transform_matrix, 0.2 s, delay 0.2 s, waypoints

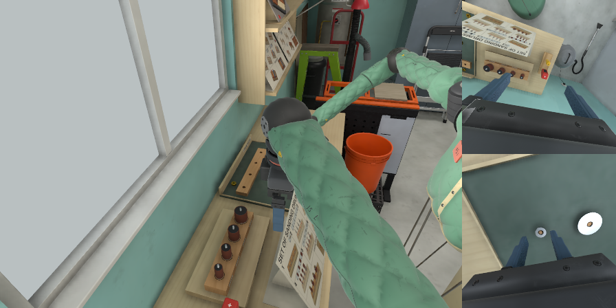R 567 -589 57, 0 0 -100, 6 100 0, 45. L 619 315 584, 0 0 -100, 0 100 0, 110. Base. Camera 581 770 1058, 25 -77 -59, -96 -26 -6
right matrix: -0.998 0.058 -0.003 0.567 0.058 0.998 -0.001 -0.589 0.003 -0.001 -1.000 0.057; gripper: 0.045
left matrix: -1.000 -0.001 -0.002 0.619 -0.001 1.000 0.002 0.315 0.002 0.002 -1.000 0.584; gripper: 0.110
base: 0.000 0.000 0.000

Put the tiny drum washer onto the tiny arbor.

right matrix: -0.998 0.056 -0.003 0.567 0.056 0.998 -0.005 -0.585 0.002 -0.005 -1.000 0.035
left matrix: -1.000 -0.001 -0.002 0.619 -0.001 1.000 0.001 0.315 0.002 0.001 -1.000 0.584
